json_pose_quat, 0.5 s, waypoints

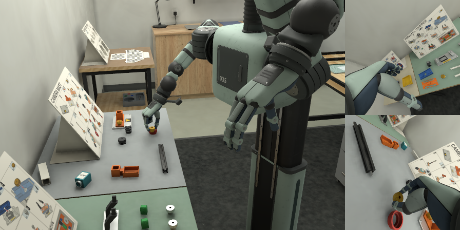R 211 -418 50, 2 0 -100, 100 8 2, 11, tips 12 22 104, 13 54 105, 5 37 54, -8 34 49. L 397 396 442, 0 0 -100, -100 0 0, 81, tips 13 10 103, 18 -89 104, 3 -89 105, -11 -90 102. Base. Camera 750 774 710, -43 -80 -42, -87 49 -3
{"right": {"position": [0.211, -0.418, 0.050], "rotation": [0.006, 0.679, 0.734, 0.005], "gripper": 0.011, "thumb": [0.012, 0.022, 0.104], "index": [0.013, 0.054, 0.105], "middle": [0.005, 0.037, 0.054], "ring": [-0.008, 0.034, 0.049]}, "left": {"position": [0.397, 0.396, 0.442], "rotation": [0.001, 0.707, -0.707, -0.001], "gripper": 0.081, "thumb": [0.013, 0.010, 0.103], "index": [0.018, -0.089, 0.104], "middle": [0.003, -0.089, 0.105], "ring": [-0.011, -0.090, 0.102]}, "base": [0.000, 0.000, 0.000]}

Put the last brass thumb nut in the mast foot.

{"right": {"position": [0.231, -0.551, 0.083], "rotation": [0.004, 0.755, 0.655, 0.005], "gripper": 0.000, "thumb": [0.013, 0.027, 0.103], "index": [0.013, 0.048, 0.103], "middle": [0.005, 0.038, 0.054], "ring": [-0.008, 0.036, 0.049]}}
